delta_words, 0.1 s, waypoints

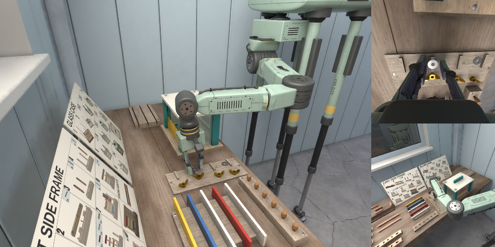R 27 500 646, 11 99 4, 93 -12 34, 31. Base. Camera 1252, 0 45 89, 100 1 0

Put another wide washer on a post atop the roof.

R right 0 tipaway 0 B500500500
